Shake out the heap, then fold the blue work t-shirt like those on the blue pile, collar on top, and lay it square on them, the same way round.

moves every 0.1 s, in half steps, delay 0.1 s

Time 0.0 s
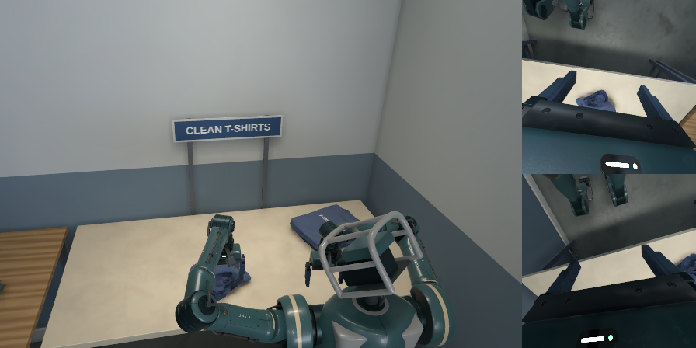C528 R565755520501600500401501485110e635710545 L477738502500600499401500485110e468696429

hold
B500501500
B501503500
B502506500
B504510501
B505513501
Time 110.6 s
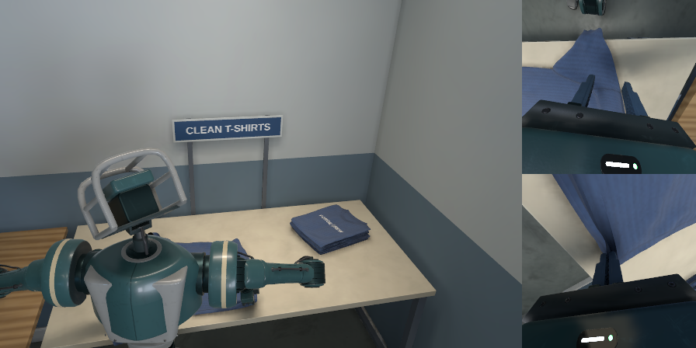C528 R501810550518594529493472596003e549724500 L369791520500600500400500502049e305729481

R500500470500508500500 B506487519
R502502470500508500500 B505488518
R502502472500506500500 B505489517
R500500474500506500500 B505489516
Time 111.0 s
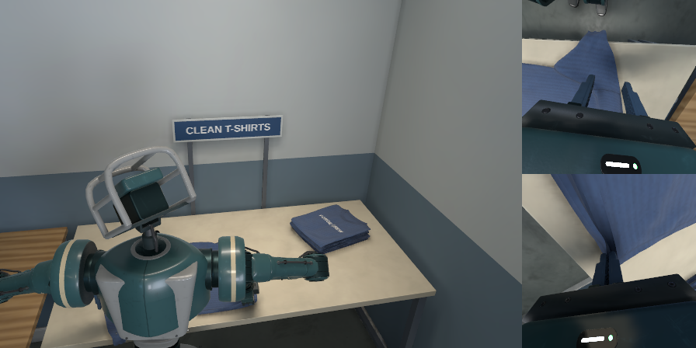C528 R501810550517594529493472596003e553725507 L370791519500600500400500497049e309729476

R500500476500506500500 B504489516
R502500478500506500500 B504490515
R502500478500506500500e502498500 B504492513
R500500480500504500500 B504492512
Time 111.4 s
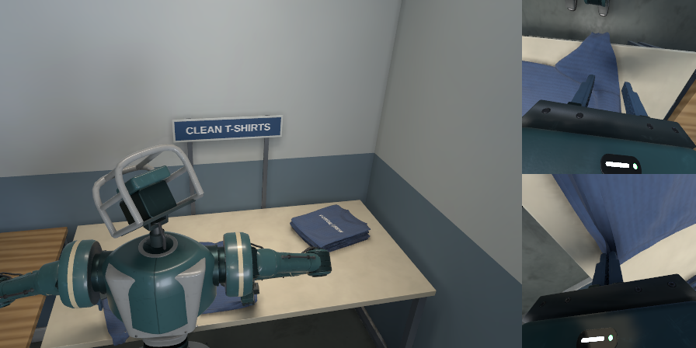C528 R501810550517594529492472596003e556725513 L372790518500600500400500492049e312729472

R499500484500504500500 B503493511
R501500484500504500500 B502493510
R501500486500504500500 B502494508
R501500488 B502495507
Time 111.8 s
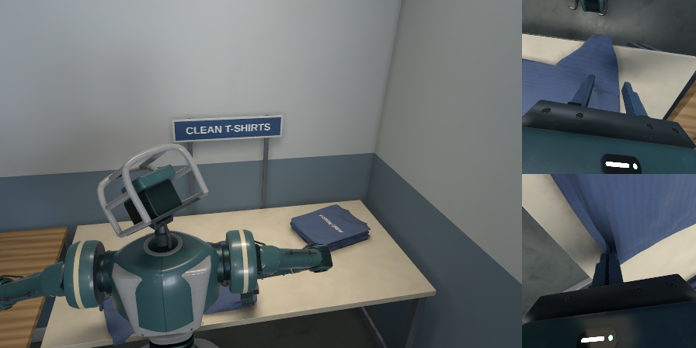C528 R501810550517594529492472596003e557725519 L373790517500600500401500488049e314729470

R501500492500502500500 B502496506
R499500492 B501497505
B501498504
R500500496
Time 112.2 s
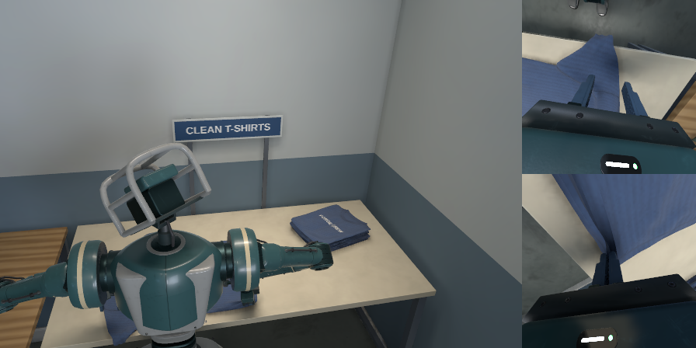C528 R501810550517594529492472596003e558725521 L373791517500600500401500486049e316729468

hold
hold
hold
hold
hold
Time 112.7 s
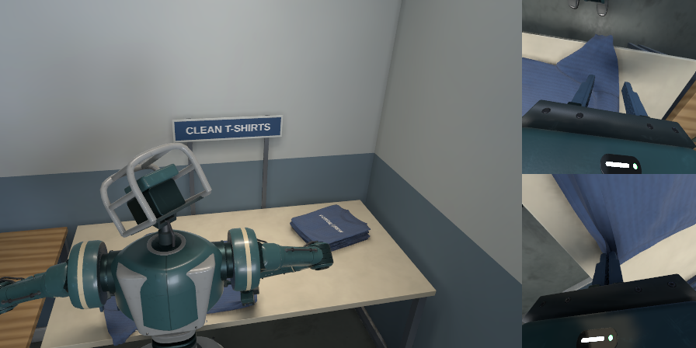C528 R501810550517594529492472596003e558725522 L373791517500600500401500486049e316729468

L500504498500496500500
L500510494500492500500
L499518490500486500500
L499524488500480500500
L499530488500476500500
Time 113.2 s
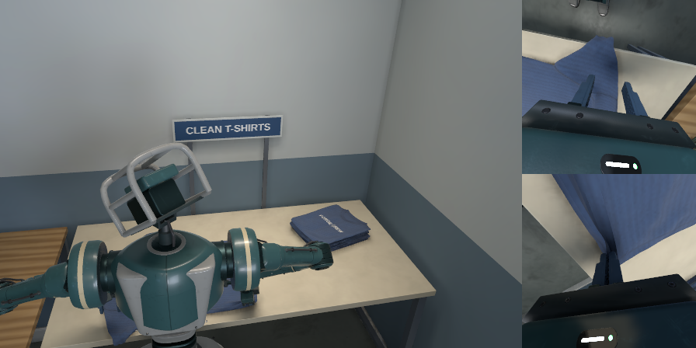C528 R501810550517594529492472596003e558725522 L373793516500600500402500480049e316730467

L499536486500474500500
L499540490500472500500
L498540494500474500500
L500542498500484500500
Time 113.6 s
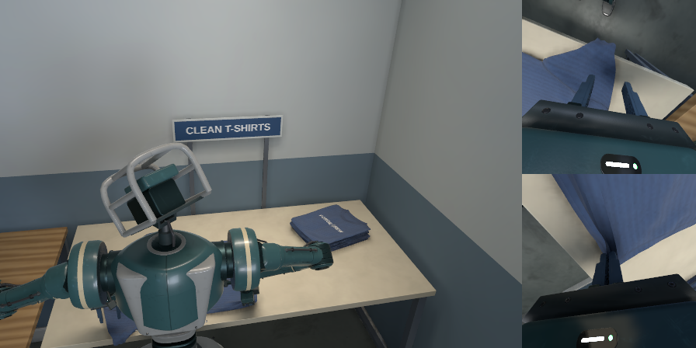C528 R501810550517594529492472596003e558725522 L373800513500600500408500462049e317732464

L500546500
L500544500
L500538498
L500530500
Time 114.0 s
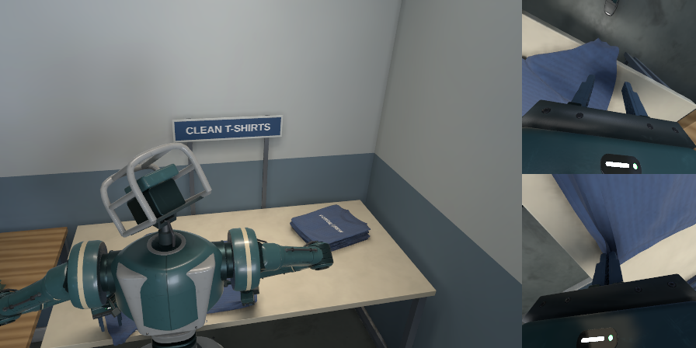C528 R501810550517594529492472596003e558725522 L373810513500600500411500455049e319736464

L500522502
hold
L500502500
hold
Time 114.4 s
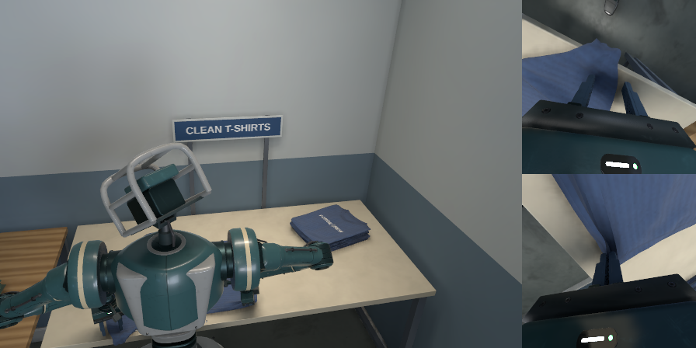C528 R501810550517594529492472596003e558725522 L373815513500600500411500455049e320738464

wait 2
L500502500
L500504500
L500506500
L500506500
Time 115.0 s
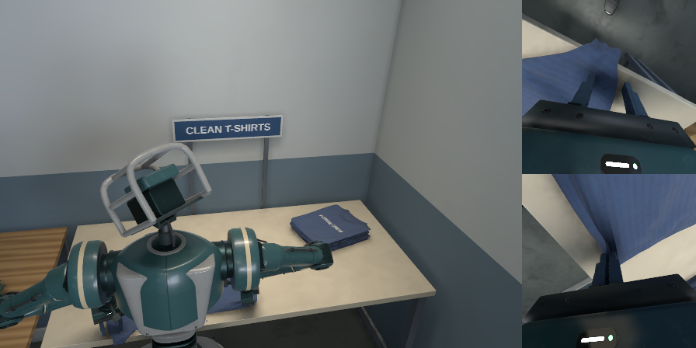C528 R501810550517594529492472596003e558725522 L373815513500600500411500455049e320738464

L500506500
hold
L500506498500500500493
hold
hold
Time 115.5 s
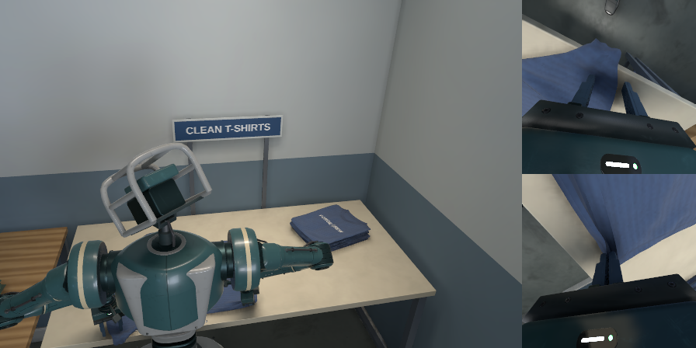C528 R501810550517594529492472596003e558725522 L373815513501600501410501455045e320738463

hold
L498504498498500502493
hold
hold
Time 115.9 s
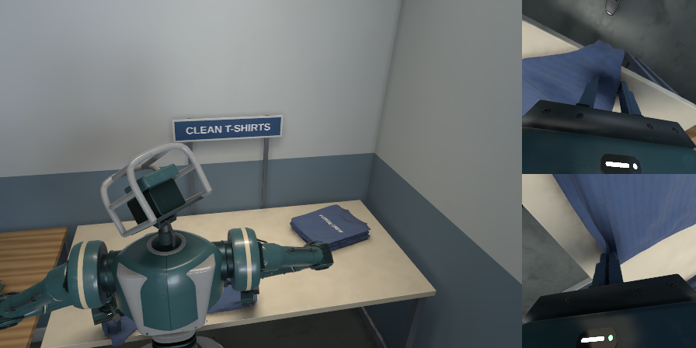C528 R501810550517594529492472596003e558725522 L373815513500600500410501455035e321738463

hold
L498506500500498500492
hold
L496506498498500502500
hold
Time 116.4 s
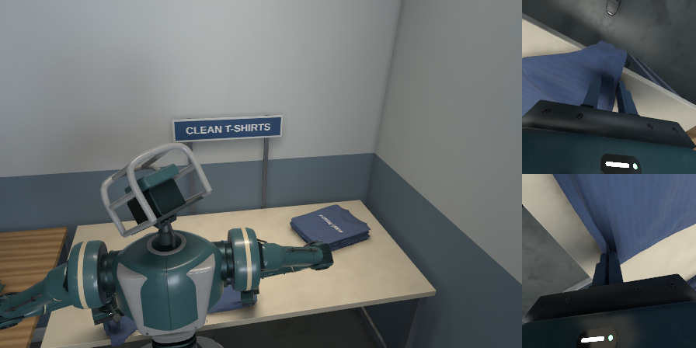C528 R501810550517594529492472596003e558725522 L373815513501600501411501455028e321738463

L496506498500500502492
hold
hold
L496506498498500502500
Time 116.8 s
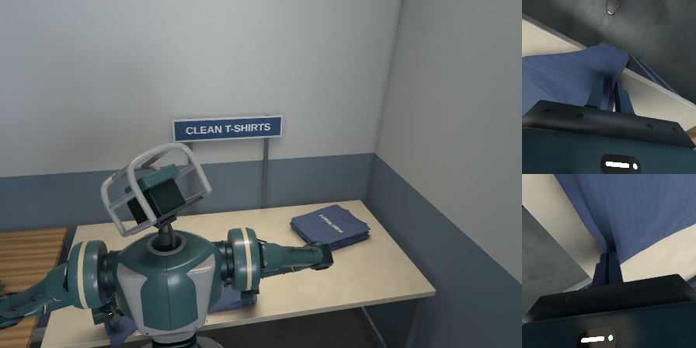C528 R501810550517594529492472596003e558725522 L373815513501600501411501455020e321738463

L496506498498500502493
hold
hold
hold
L496506498498500502495
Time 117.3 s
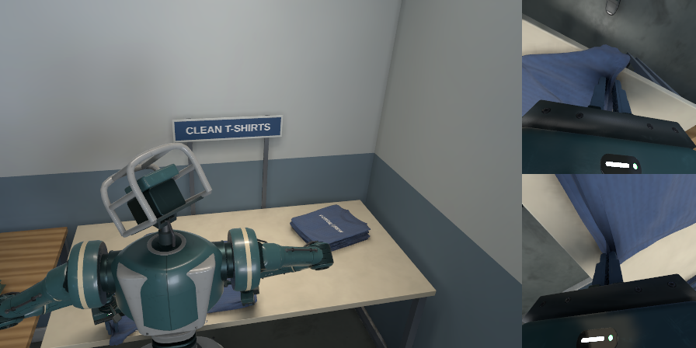C528 R501810550517594529492472596003e558725522 L373815513501600501411501455013e321738463

hold
L496506498500500502497
hold
hold
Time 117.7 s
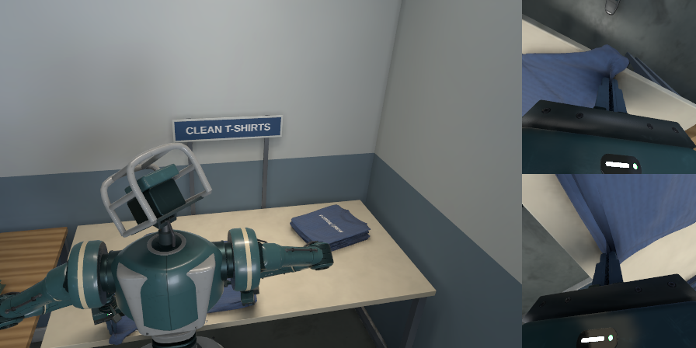C528 R501810550517594529492472596003e558725522 L373815513500600501410501456003e321738463

hold
L498504498
hold
L498506498
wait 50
R500496500 L498496500
R500490500 L498484500500502500500
R500484502498498502500 L498468504502504500500
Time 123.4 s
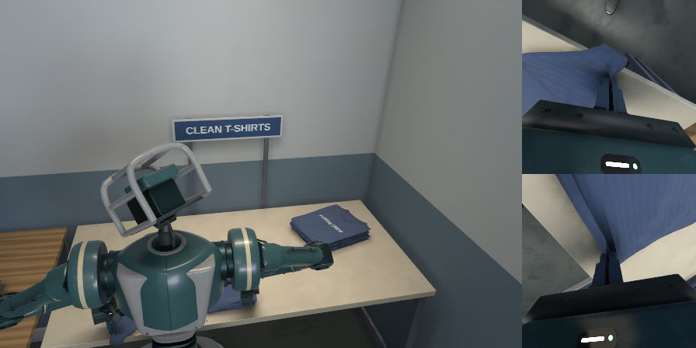C528 R501810550517594529492472596003e558725522 L373815513500600500410500456003e320738463

R500482504496498502500 L500454506504504502500
R499478508496498502500 L497446510504506504500
R497472510496498502500 L497442514504506502500
R497470512 L497442518506506502500
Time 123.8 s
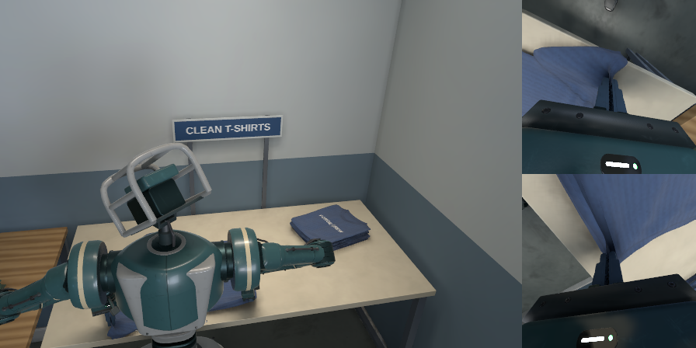C528 R501805551515595527491474596003e559722522 L372804515499600503409500459003e318735464

R499472514496500502500 L496444522506506502500
R499470516496498502500 L496446526504508502500
R496468520496498502500 L493446534504508502500
R496468524496498502500 L493450540504506502500
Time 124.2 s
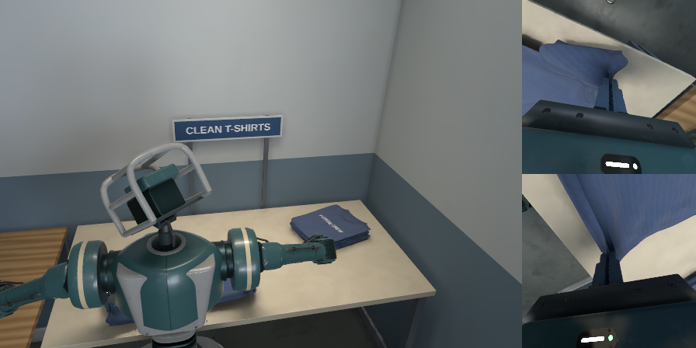C528 R500799554514596524490477597003e561719522 L372792520497600507407500464003e317731466

R498472528496498502500 L493452544506506502500
R496474530496498502500 L492456546506508502500
R496476530496498502500 L492460548504508502500
R496478532496498502500 L490464551504506502500
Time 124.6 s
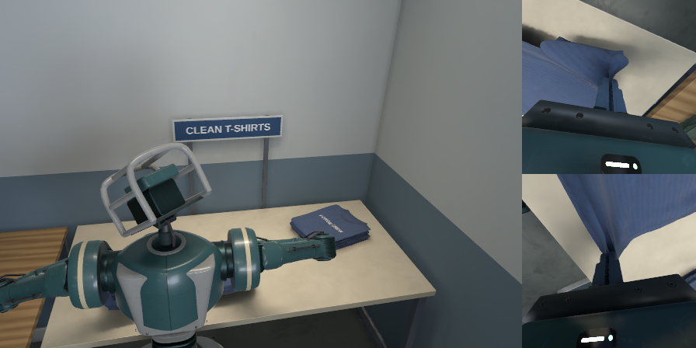C528 R500792560512597521489480597003e560716523 L370782529496599511405500469003e317730471

R495480534496498502500 L490466555506506502500
R495482536496498502500 L490472555506506502500
R495486538498498504500 L490478557506508502500
R495492538498498504500 L489486561506508504500
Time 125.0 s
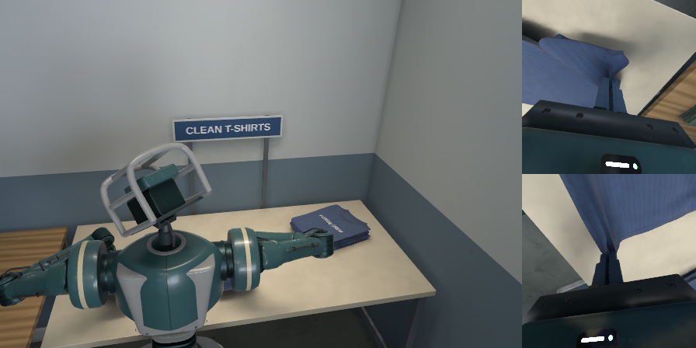C528 R499788567510598518488483598003e559715526 L368775541495599515404499474003e318730478

R495496538496498502500 L489490561506506502500
R495498538496498502500 L489494563506506502500e511496535
R495498538496498502500 L487496563506506502500
R495498540496498502500 L489498561506508502500
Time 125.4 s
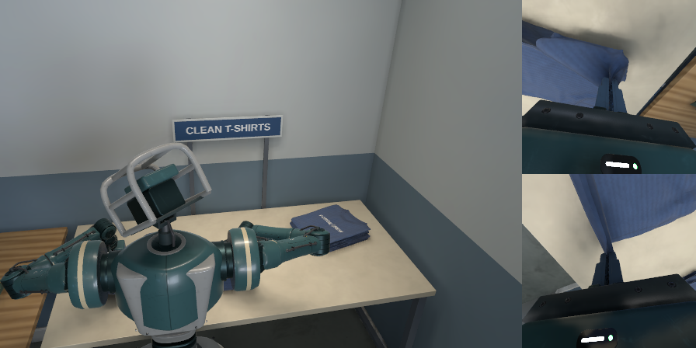C528 R498787576508599515487486598003e556716529 L366773555494598519402498479003e321730486

R495500540496498502500 L489500561506508502500
R495504538 L489506561506506502500
R495508538498498502500 L489512561506506502500
R497512538496498504500 L489520559506508502500
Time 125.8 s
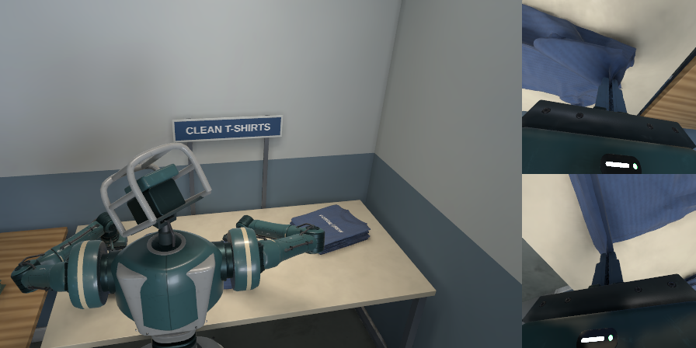C528 R496788584507599512486489598003e552717533 L363774569494597523401498484003e325730493

R495516536 L490526557508508503500
R495520534496498502500 L488530555508506503500
R496520532496498502500 L490530551506506502500
R496522530496498502500e477504518 L492534550506508504500
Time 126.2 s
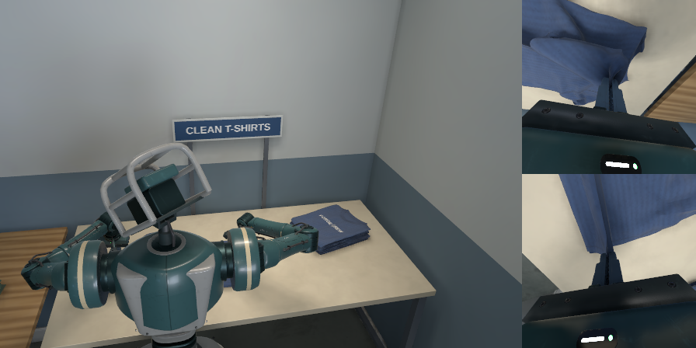C528 R496792592505599509485492599003e548719537 L361780581493596528401496489003e329732499

R498524528496498502500 L492540546506508504500
R498526524 L491542537506506502500
R498524520498498502500 L494538530506504500500
R499518512 L496530522504504502500
